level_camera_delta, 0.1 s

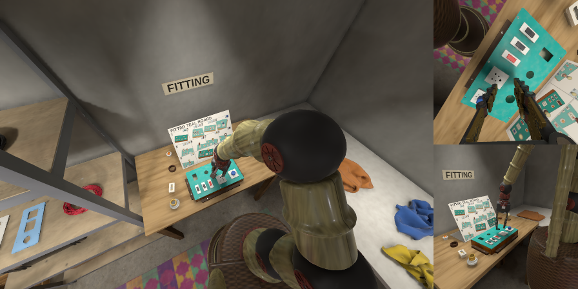R 14 795 382, -5 99 13, -89 -11 45, 41. Base. Camera 913, 0 80 60, 100 0 0

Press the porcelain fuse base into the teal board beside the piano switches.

R451500490511487507500 B500500500
